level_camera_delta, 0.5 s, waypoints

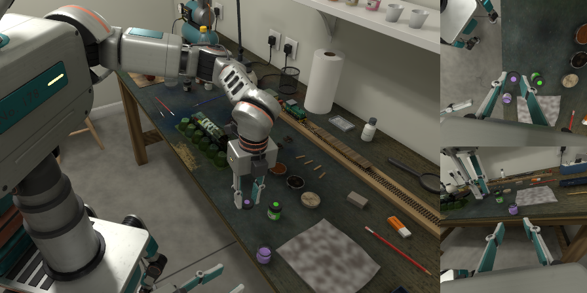R 15 652 335, 68 36 64, 69 0 -73, 50. L 72 610 534, -1 100 0, 94 1 34, 34. Camera 706, 0 64 77, 100 0 0

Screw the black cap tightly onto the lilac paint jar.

R500500500 L542498385500497499466
